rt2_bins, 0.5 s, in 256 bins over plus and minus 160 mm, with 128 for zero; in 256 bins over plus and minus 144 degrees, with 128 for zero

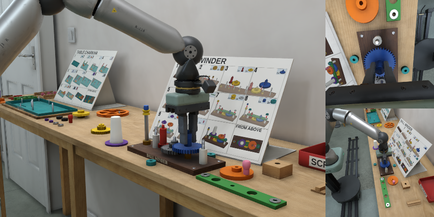R 565 -248 67, 0 0 -100, -100 -1 0, 19. Base. Camera -102 -1028 328, 59 79 -17, 80 -60 -1

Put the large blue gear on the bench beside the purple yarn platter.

0 128 137 173 128 128 128 255 128 128 128
